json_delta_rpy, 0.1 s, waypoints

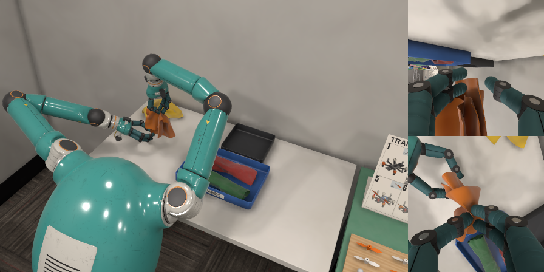R 481 64 235, 21 0 -98, 87 -45 19, 0, tips 0 -13 145, 12 1 146, -12 2 146. L 477 118 93, 49 -77 -40, 85 53 1, 23, tips 0 21 145, 12 -20 146, -12 -20 146. Base. Camera -632 -590 1163, 71 29 -64, 42 -91 5

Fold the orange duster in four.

{"right": {"position": {"x": -0.1, "y": -0.5, "z": 0.6}, "rotation": {"roll": 0.1, "pitch": 0.0, "yaw": 0.2}, "thumb": {"thumb_x": 0.0, "thumb_y": 24.5, "thumb_z": -13.4}, "index": {"index_x": 0.0, "index_y": -17.6, "index_z": -9.8}, "middle": {"middle_x": 0.0, "middle_y": -19.7, "middle_z": -11.1}}, "left": {"position": {"x": 7.4, "y": -7.7, "z": 0.6}, "rotation": {"roll": 0.0, "pitch": 0.0, "yaw": -0.2}, "grip": 0.18, "thumb": {"thumb_x": 0.0, "thumb_y": 0.2, "thumb_z": -0.1}, "index": {"index_x": 0.0, "index_y": -0.7, "index_z": 0.0}, "middle": {"middle_x": 0.0, "middle_y": -0.7, "middle_z": 0.0}}, "base": {"forward": 0.5, "left": -0.8, "turn_left": 0.0}}
